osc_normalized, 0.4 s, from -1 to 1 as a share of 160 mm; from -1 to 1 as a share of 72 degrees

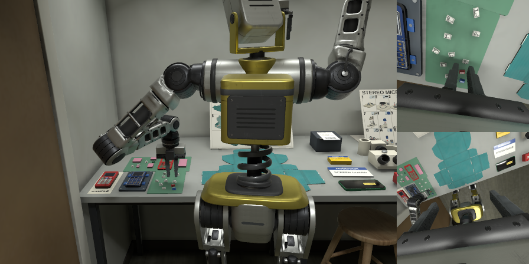R 338 -47 554, 0 0 -100, 0 -100 0, 110. L 242 319 43, 0 1 -100, 14 -99 -1, 19. Base. Camera -869 4 589, 94 17 -31, 17 -98 -3

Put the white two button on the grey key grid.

[0.000, 0.000, 0.000, 0.000, 0.000, 0.000, -1.00, 0.003, -0.027, -0.061, 0.000, 0.000, 0.000, 0.65, 0.000, 0.000, 0.000]
